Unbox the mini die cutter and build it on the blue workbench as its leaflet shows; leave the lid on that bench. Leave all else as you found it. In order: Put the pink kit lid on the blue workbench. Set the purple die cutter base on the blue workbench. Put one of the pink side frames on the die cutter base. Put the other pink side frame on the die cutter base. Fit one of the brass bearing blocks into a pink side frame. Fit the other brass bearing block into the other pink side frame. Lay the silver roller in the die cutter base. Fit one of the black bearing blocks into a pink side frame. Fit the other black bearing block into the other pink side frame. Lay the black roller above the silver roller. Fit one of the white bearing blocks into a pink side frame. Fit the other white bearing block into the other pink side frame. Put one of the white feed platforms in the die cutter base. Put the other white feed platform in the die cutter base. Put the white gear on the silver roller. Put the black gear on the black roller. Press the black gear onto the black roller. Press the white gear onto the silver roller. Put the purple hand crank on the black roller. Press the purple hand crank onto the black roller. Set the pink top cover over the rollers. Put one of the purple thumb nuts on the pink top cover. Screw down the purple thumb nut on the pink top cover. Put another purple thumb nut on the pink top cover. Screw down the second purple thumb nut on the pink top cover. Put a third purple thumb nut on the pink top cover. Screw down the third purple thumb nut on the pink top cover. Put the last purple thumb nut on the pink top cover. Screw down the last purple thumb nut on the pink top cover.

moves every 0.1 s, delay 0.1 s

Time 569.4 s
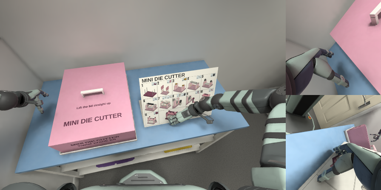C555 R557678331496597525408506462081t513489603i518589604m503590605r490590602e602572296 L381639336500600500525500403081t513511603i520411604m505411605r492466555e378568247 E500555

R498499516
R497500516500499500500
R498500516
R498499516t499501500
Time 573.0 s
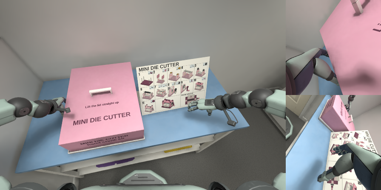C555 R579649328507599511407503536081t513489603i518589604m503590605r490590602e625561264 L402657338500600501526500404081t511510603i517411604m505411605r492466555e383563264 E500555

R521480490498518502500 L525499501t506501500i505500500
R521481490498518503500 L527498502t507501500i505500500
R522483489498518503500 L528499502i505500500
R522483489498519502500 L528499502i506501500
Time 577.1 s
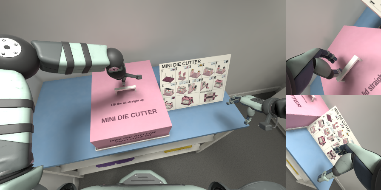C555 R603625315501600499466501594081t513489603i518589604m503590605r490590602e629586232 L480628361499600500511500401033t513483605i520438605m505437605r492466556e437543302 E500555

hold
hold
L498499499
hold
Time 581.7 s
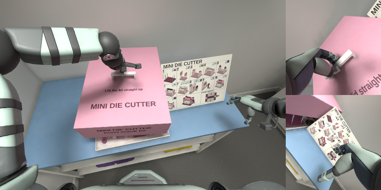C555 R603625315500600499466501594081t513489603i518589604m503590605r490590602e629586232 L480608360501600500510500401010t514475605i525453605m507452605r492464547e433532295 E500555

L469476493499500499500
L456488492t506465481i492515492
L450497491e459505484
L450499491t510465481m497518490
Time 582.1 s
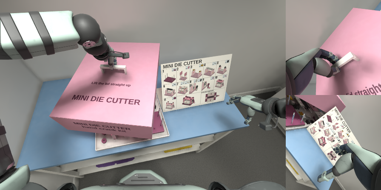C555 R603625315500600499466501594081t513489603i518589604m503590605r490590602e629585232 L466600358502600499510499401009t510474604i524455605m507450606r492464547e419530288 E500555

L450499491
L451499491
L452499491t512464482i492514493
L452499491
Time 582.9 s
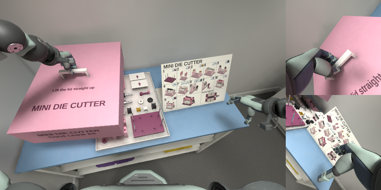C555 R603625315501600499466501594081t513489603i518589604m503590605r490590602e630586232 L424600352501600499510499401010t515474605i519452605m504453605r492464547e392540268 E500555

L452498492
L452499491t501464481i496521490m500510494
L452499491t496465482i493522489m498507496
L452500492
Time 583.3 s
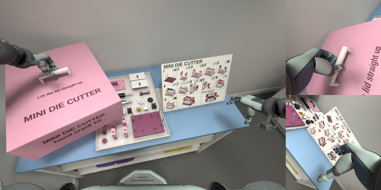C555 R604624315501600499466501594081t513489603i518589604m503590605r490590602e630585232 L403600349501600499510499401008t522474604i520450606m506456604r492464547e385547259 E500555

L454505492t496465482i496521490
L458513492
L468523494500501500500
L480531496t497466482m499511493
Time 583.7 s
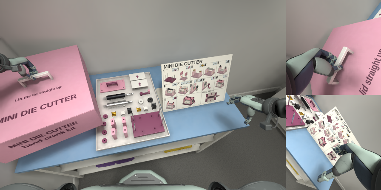C555 R604624315501600499466501594081t513489603i518589604m503590605r490590602e630585232 L384604346501600499510499401009t518473604i522450606m505453605r492464547e382553255 E500555

L491536498
L497538498m500517491
L500539499t504466482m502518490
L501538499
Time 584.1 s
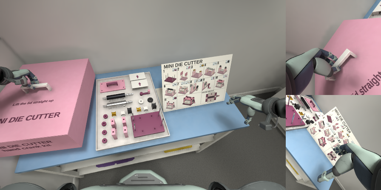C555 R604624315501600499466501594081t513489603i518589604m503590605r490590602e630585232 L380621345501600499510499400010t513473604i522451606m502451605r492464547e380559254 E500555

L501532498
L500524498i494521490m500517491
L501512499
hold
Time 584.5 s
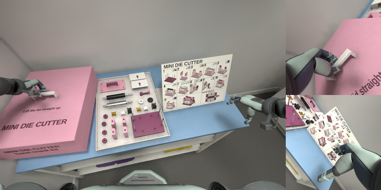C555 R604624315501600499466501594081t513489603i518589604m503590605r490590602e630585232 L380634345501600499510499400010t514473604i520451606m505451605r492464547e380561256 E500555

Li497519491m498515492
hold
hold
Lt502466482i495520490m499516491
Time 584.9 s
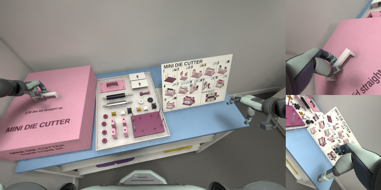C555 R604624315501600499466501594081t513489603i518589604m503590605r490590602e630585232 L380634346502600499510499400010t514473604i521451606m505451605r492464547e380561256 E500555

hold
L501498499
Li494520490m497514493
hold
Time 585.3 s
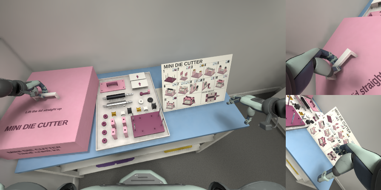C555 R604624315501600499466501594081t513489603i518589604m503590605r490590602e630585232 L380634346502600499510499400010t514473604i523451605m508451605r492464547e380561256 E500555

hold
Li497519491m499516491
L500499498501500500500
L500500498501499501500
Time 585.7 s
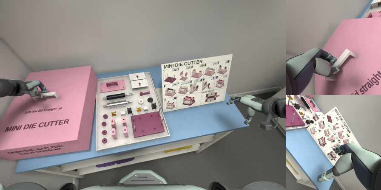C555 R604624315501600499466501594081t513489603i518589604m503590605r490590602e630585232 L380634346502600499510499400010t513473604i520451606m503451605r492464547e380562256 E500555

L501500498501499501500i495520491m502518490
L501501499502499501500
L500501499
L500501498501500502500i496520490m500517490
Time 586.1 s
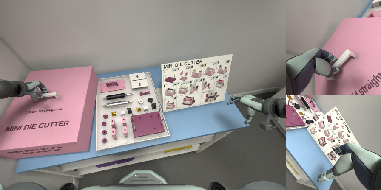C555 R604624315501600499466501594081t513489603i518589604m503590605r490590602e630585232 L380635346500600502511502401010t513473604i520451606m504451605r492464547e380562255 E500555

L500501498501500502500
L500501498502499501500m499516491
L500501498i499518491m498515492
L500501499501499501500i499518492m498514493
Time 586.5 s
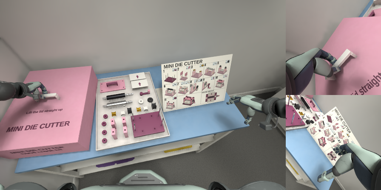C555 R604624315501600499466501594081t513489603i518589604m503590605r490590602e630585232 L380636345498600503512504401010t513473604i517451605m507451605r492464547e379564254 E500555

L501504499
L501509499
L501509499
hold
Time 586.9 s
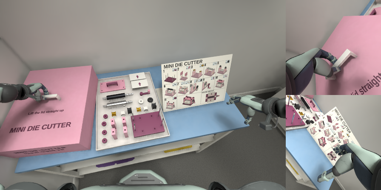C555 R604624315501600499466501594081t513489603i518589604m503590605r490590602e630585232 L380639346497600504513505401010t513474604i520452605m509451605r492464547e380564255 E500555

hold
hold
hold
L499504497t505466482i496518491
L499506497
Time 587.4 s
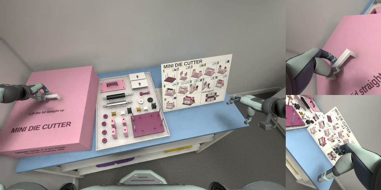C555 R603625316501600499466501594081t513489603i518589604m503590605r490590602e630585233 L380639346497600505513505401010t513474604i521452605m509451605r492464547e379564255 E500555

L499508497
L500499499i492519490
L501498498
hold
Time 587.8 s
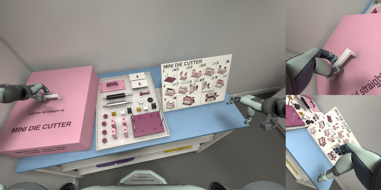C555 R604625316501600499466501594081t513489603i518589604m503590605r490590602e630585233 L380639346497600504513504401010t514474604i523452605m509451605r492464547e380563256 E500555

hold
hold
Lt505465482i495519491
L500498498
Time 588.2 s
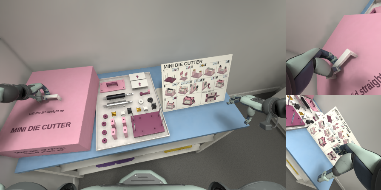C555 R604624315501600499466501594081t513489603i518589604m503590605r490590602e630585232 L380639346497600504513504401010t514474604i522452605m509451605r492464547e380564255 E500555

L500495498
L500493499i499517492m496515492
L500493499
L501496499500499501500
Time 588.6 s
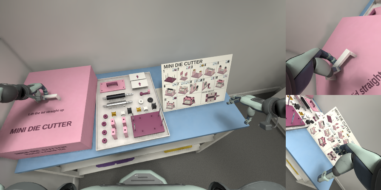C555 R604624315501600499466501594081t513489603i518589604m503590605r490590602e630585232 L380638345497600504512504401010t513474604i516451605m507452605r492464547e380564254 E500555

L501497499i502516493
L501497499500498501500
L501498499500496502500
L502498499500496502500t502465482i495519492
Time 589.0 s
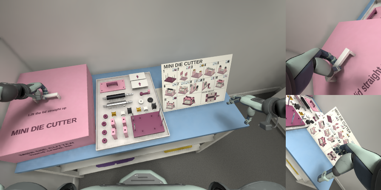C555 R604624315501600499466501594081t513489603i518589604m503590605r490590602e630585232 L380637345496600504515504401010t516474605i522451605m508452605r492464547e380563255 E500555

L501498499499496502500
L501497499499496502500
L501497499500496502500
L501498499500496502500
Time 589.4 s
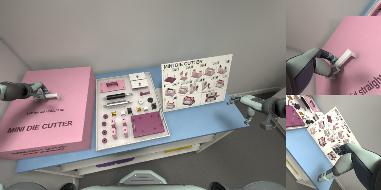C555 R604624315501600499466501594081t513489603i518589604m503590605r490590602e630585232 L380637345493600502521504402010t513474604i521452606m508451606r492464547e380562256 E500555

hold
hold
Lt506465482m496516491
hold
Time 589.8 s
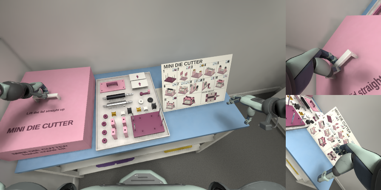C555 R604624315501600499466501594081t513489603i518589604m503590605r490590602e630585232 L380637346491600502524504403010t513474604i521452606m508451606r492464547e381561257 E500555

hold
hold
L500499498
hold
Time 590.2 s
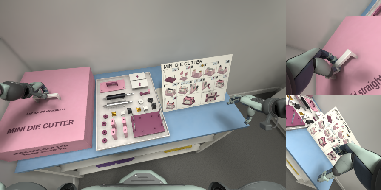C555 R604624315501600499466501594081t513489603i518589604m503590605r490590602e630585232 L380637346491600502523504403010t513474604i521452606m508451606r492464547e380561257 E500555

hold
hold
L501500499500500499500t507465482i495518491m496517491
L501502499
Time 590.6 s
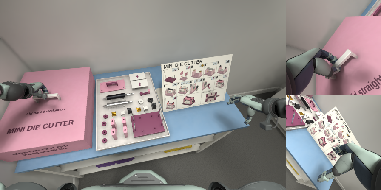C555 R604624315501600499466501594081t513489603i518589604m503590605r490590602e630585232 L380637345491600502523504403010t513474604i521452606m508451606r492464547e380561257 E500555

L500503498501500499500
L500503498502500499500
L500504498501500498500
L500504499
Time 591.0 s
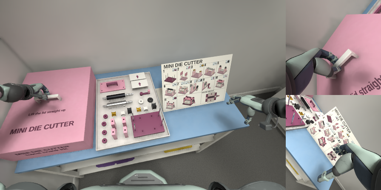C555 R604624315501600499466501594081t513489603i518589604m503590605r490590602e630585232 L380639345493600503524505403010t515474605i524453605m509451605r492464547e380563256 E500555

L500504499501500499500
L501504499
L501504498
L500503499
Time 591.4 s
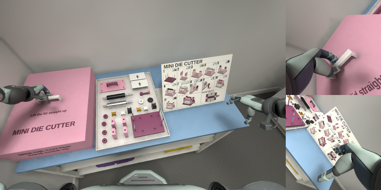C555 R604624315501600499466501594081t513489603i518589604m503590605r490590602e630585232 L380641345495600504524505403010t515474605i524452605m509451605r492464547e380563256 E500555

L500504499
L500498498
L500498498
Lt507465482i493518491
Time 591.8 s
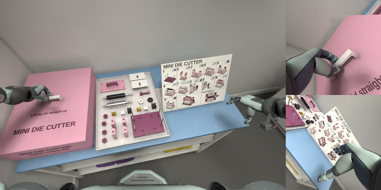C555 R603625315501600499466501594081t513489603i518589604m503590605r490590602e630585233 L380641345495600504524505403010t515474605i524453605m509451605r492464547e380563257 E500555

hold
hold
Lt508465481i498517492m495517490
L500499498t506475490i499511495m496512494
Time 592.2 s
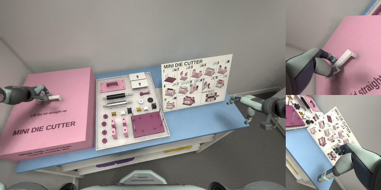C555 R604624315501600499466501594081t513489603i518589604m503590605r490590602e630585232 L380641345495600504523505403010t514474604i518452605m508451605r492464547e380563256 E500555

Lt501494499i501503499m500503499
Lt500501500i502500500m502500500
Li501500500m502499500
Lt500500499i500499500
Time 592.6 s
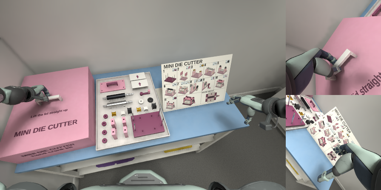C555 R604624315501600499466501594081t513489603i518589604m503590605r490590602e630585232 L380641345495600504524505403013t514476605i518450606m508450606r492464547e380563256 E500555

Lt500500499i500499500m501499500
Lt500503500i499496500m501497500
Lt500505500i500493500m500493500r500501503
Lt500507500i501490500m499491499r500501504
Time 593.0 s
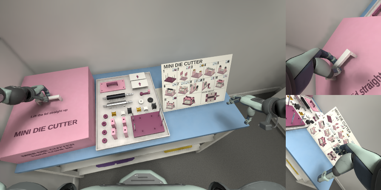C555 R604624315501600499466501594081t513489603i518589604m503590605r490590602e630585232 L380641345495600504524505403019t513479604i518447606m509446606r492464547e380563256 E500555

Lt499508500i501489500m499490499r500500505
Lt499505500r500501505
Lt499502500i501496500m498496500r500501504
Lr500501503
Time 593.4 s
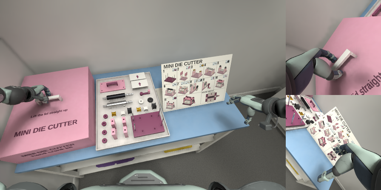C555 R604624315501600499466501594081t513489603i518589604m503590605r490590602e630585232 L380641345495600504524505403036t513485604i519437606m507437605r492466553e380563256 E500555

hold
L500496499m499500500r500500501
L500487499
L501478499
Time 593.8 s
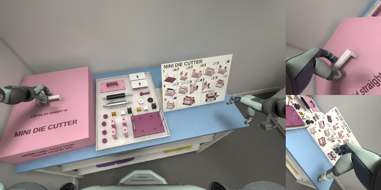C555 R604624315501600499466501594081t513489603i518589604m503590605r490590602e630585232 L380639345495600504524505403036t512485604i520437606m505436605r492466555e380563256 E500555

L501476499
L500480499
L500489499
hold
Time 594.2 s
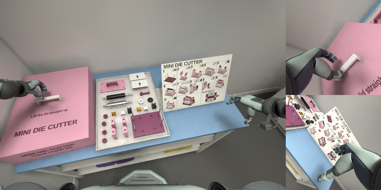C555 R604624315501600499466501594081t513489603i518589604m503590605r490590602e630585233 L380631346495600504524505403036t512485604i520437606m505436605r492466555e380561254 E500555

hold
hold
Li500499500
L500499498t500504501i500495501m500498501r500501502
Lt500512501i499486501m499490501r500501516
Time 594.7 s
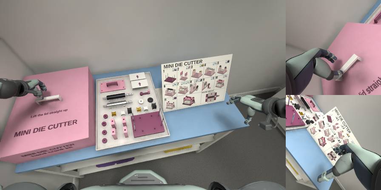C555 R604624315501600499466501594081t513489603i518589604m503590605r490590602e630585232 L380631345495600504524505403038t512486605i520435606m505436605r492466555e380561254 E500555

Lt500520500i498480500m499481501r499487537
Lt500521498i498480497m498478499r498461545
Lm499483499r498449531
Lr499457511
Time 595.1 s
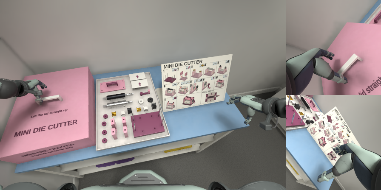C555 R604624315501600499466501594081t513489603i518589604m503590605r490590602e630585232 L380631345495600504524505403081t512508604i518414605m504414606r490436603e380561254 E500555

Lr500477500
Lr500488498
R497500499500500501500 L503500498500500499500
R486502501500501503500 L513502497501501496500r500497499
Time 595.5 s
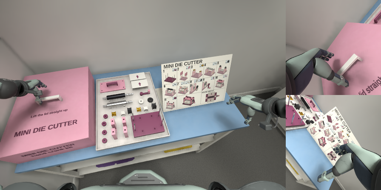C555 R603625315500600499466501594081t513489603i518589604m503590605r490590602e630585232 L381632345495600504524505403081t512510603i518414605m504410606r490411602e380561254 E500555

R474504504499502505500 L525504496502503493500
R462506507499503508500 L537506495503504489500
R453508509499504510500 L545507494503505486500
R449509509499504510500 L549509493503505485500
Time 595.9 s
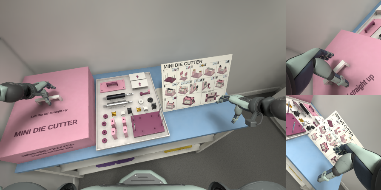C555 R587627318489599498470499596081t513489603i518589604m503590605r490590602e631580237 L396634344510599508519505402081t512510603i518414605m504410606r490410602e379564252 E500555

R448508509499504511500 L551509493503505485500
R448508509499504511500 L551509493503505485500
R448509509500504511500 L550509493502505484500
R447509510500504511500 L550509493501505484500
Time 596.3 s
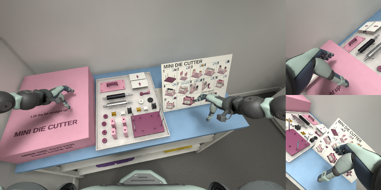C555 R565631323474597497477497597081t513489603i518589604m503590605r490590602e629566251 L419638341533594510513505401081t512510603i518414605m504410606r490410602e379566253 E500555

R447509509499504512500 L551509493501505484500
R447509509499504512500 L550509494500505484500
R447509510499504511500 L550509494499505485500
R448509510498504511500e471501549 L549509494498505485500
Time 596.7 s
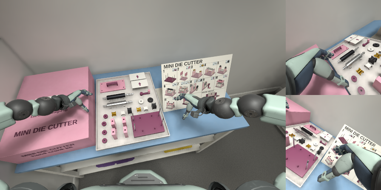C555 R539636327457590497484496599081t513489603i518589604m503590605r490590602e620557273 L444642338557582505506502400081t512510603i518414605m504410606r490410602e382565261 E500555

R448509509498504512500 L544508494498505486500
R448509508499505512500 L534506495499504489500
R448509507499505511500 L523503496500503493500e506508513
R448509507498504511500 L511501497
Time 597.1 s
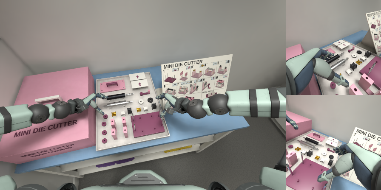C555 R519640330444583497491497600081t513489603i518589604m503590605r490590602e605561291 L457645336567574501501500400081t512510603i518414605m504410606r490410602e385568269 E500555

R448509508498504511500 L503500498500500499500
R450508508498504510500 L500499499
R455508507498504509500e465523521
R465506506499503507500
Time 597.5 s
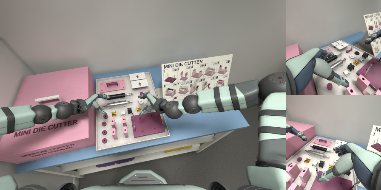C555 R497644334433574498497500600081t513489603i518589604m503590605r490590602e589570303 L458645336568573500501500400081t512510603i518414605m504410606r490410602e386568270 E500555

R478504504500502505500
R490501501500501503500
hold
hold
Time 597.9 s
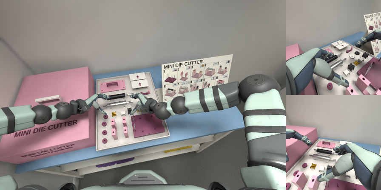C555 R490645336429571499499500600081t513489603i518589604m503590605r490590602e585573305 L458645336568573500501500400081t512510603i518414605m504410606r490410602e386568270 E500555

hold
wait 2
L501499500
hold
hold
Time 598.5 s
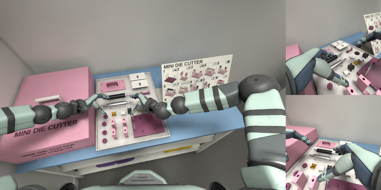C555 R490645336429571499499500600081t513489603i518589604m503590605r490590602e585573305 L458645337568573500501500400081t512510603i518414605m504410606r490410602e386568270 E500555

hold
B499495502
B498485507
B497471514
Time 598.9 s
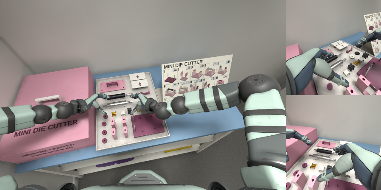C555 R491645335430571499499500600081t513489603i518589604m503590605r490590602e587573304 L459645336568573500501499400081t512510603i518414605m504410606r490410602e388568270 E500555

B495459521
B494448525
B494441528
B494438530
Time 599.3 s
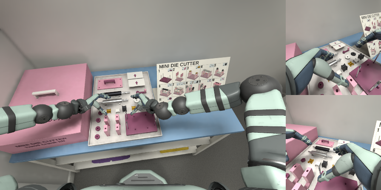C555 R491645336429571499499500600081t513489603i518589604m503590605r490590602e586573305 L459645337568573500501500400081t512510603i518414605m504410606r490410602e386568271 E500555

B493439530
B494443528
B495449525
B495458521
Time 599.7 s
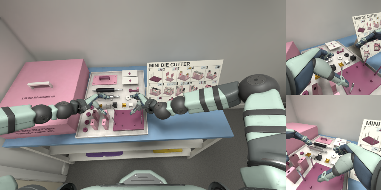C555 R490645336429571499499500600081t513489603i518589604m503590605r490590602e584573305 L458645337568573500501500400081t512510603i518414605m504410606r490410602e385568271 E500555

B496469515
B498483509
hold
hold
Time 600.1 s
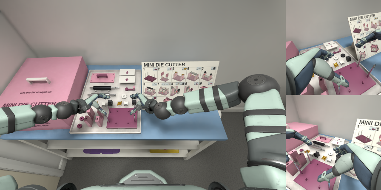C555 R489645336429570499499500600081t513489603i518589604m503590605r490590602e582573305 L457645337568574501501500400081t512510603i518414605m504410606r490410602e384568270 E500555

hold
hold
hold
hold
